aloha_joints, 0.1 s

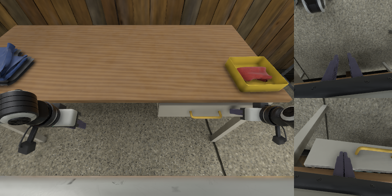R joints -57 124 -4 109 158 18 -35, 452 -429 701, 56 6 -83, -2 100 6, 1. L joints 72 75 -96 137 56 -72 68, 351 282 762, 25 0 -97, -1 100 0, 31. Torso joints 292. Base. Head 0 55. Camera 142 0 1251, 58 0 -81, 0 -100 0
[1.255, 1.314, -1.677, 2.387, 0.972, -1.252, 1.191, 0.24, -0.997, 2.156, -0.071, 1.908, 2.754, 0.318, -0.605, 0.01, 0.292, 0.000, 0.000, 0.000, 0.001, 0.952]

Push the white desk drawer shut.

[1.254, 1.314, -1.678, 2.386, 0.972, -1.249, 1.190, 0.24, -1.007, 2.179, -0.064, 1.896, 2.723, 0.323, -0.559, 0.04, 0.292, 0.000, 0.000, 0.000, 0.001, 0.953]
